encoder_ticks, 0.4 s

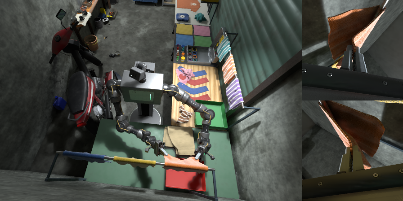R joints 55 -13 -75 72 40 -1 -83, 611 237 1194, 57 58 58, 71 0 -71, 4. L joints 56 66 -82 78 62 33 -15, 617 454 1187, 58 -57 58, -71 0 71, 5. Torso joints 734. Base. Camera 769 123 2278, -48 -3 -88, -9 100 2
2669,1905,1198,2865,2498,2039,1105,4,2689,2800,1119,2939,2756,2424,1879,5,734,0,0,2048

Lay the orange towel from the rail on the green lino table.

2668,1912,1197,2900,2498,2010,1092,1,2697,2828,1110,2986,2740,2402,1859,0,734,0,0,2048
